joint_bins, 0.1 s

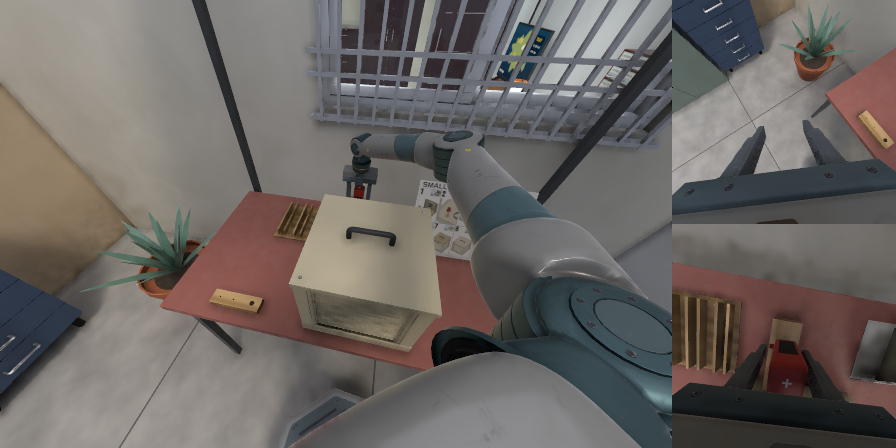R joints 82 42 -103 56 -84 71 52, 726 -463 147, 0 0 -100, -62 -78 0, 65. L joints 107 89 -98 137 -107 88 72, 460 485 373, 38 17 -91, 42 -91 0, 69. Torso joints 766. Base. Camera 124 -38 775, 61 -33 -72, -47 -88 0

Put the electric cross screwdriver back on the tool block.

133 130 128 132 128 133 130 129 128 128 128 128 128 128 128 137 128 128 128 128
